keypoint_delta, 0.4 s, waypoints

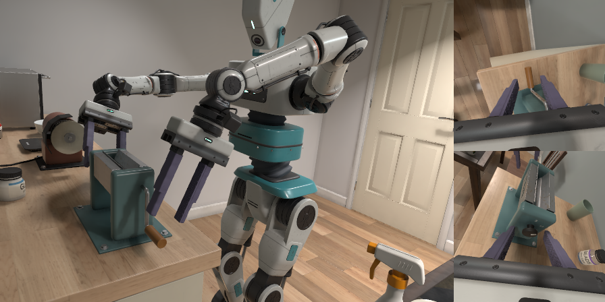R -278 255 777, 21 67 -71, -77 -34 -55, 68. L -89 269 571, -34 91 -24, -74 -42 -52, 52. Camera 1266, 2 25 97, 100 -8 0

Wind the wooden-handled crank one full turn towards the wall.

R493479522500500501500500501 L484545488506503505491495494
